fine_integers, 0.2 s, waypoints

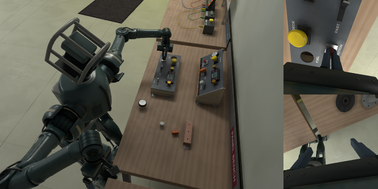R 327 -350 323, 1 0 -100, 0 -100 0, 110. L 225 684 80, 0 1 -100, -98 -18 0, 6. Base. Camera 595 -599 1107, -27 62 -73, 92 40 0
32663,-35047,32335,31414,3,133,11000,22491,68448,8029,-24074,20088,20,587,0,0,0

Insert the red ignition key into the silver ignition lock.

32776,-34811,32385,31387,4,111,11000,22498,68453,6229,-24106,20159,43,0,6,-5,-3
